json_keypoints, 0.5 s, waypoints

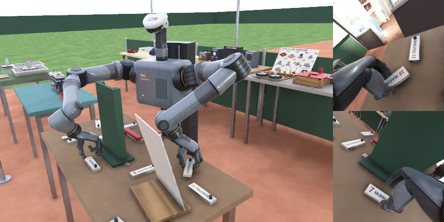R 525 -68 53, 0 -1 -100, -93 36 -1, 44, tips 17 17 123, 26 77 125, 6 77 125, -13 40 67. L 349 335 32, -1 -1 -100, 37 -93 0, 27, tips 17 -24 123, 25 -68 125, 6 -68 125, -13 -42 56. Base. Camera 1163 804 612, -77 -54 -34, -57 82 -3
{"right": {"points": [524.4, -66.2, 173.5, 554.5, -79.1, 53.7, 495.2, -56.1, 53.2], "thumb": [17.1, 16.8, 123.3], "index": [26.3, 76.9, 124.6], "middle": [5.6, 76.9, 124.6], "ring": [-13.1, 40.1, 66.8]}, "left": {"points": [349.3, 336.0, 152.2, 357.4, 313.3, 32.3, 339.7, 357.0, 32.1], "thumb": [17.1, -24.3, 123.3], "index": [25.4, -68.1, 124.5], "middle": [5.6, -67.9, 124.7], "ring": [-13.5, -41.9, 56.5]}, "base": [0.0, 0.0, 0.000]}

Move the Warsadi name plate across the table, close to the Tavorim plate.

{"right": {"points": [524.3, -66.1, 173.5, 554.6, -79.1, 53.7, 494.8, -55.9, 53.3], "thumb": [17.1, 16.6, 123.3], "index": [26.3, 77.7, 124.6], "middle": [5.6, 76.8, 124.5], "ring": [-13.1, 40.1, 66.9]}, "left": {"points": [348.5, 337.3, 137.6, 357.1, 313.2, 17.8, 338.6, 359.1, 17.4], "thumb": [17.1, -23.2, 123.4], "index": [25.5, -69.2, 124.5], "middle": [5.6, -68.9, 124.7], "ring": [-13.5, -41.0, 56.4]}, "base": [-0.1, 0.0, 0.000]}
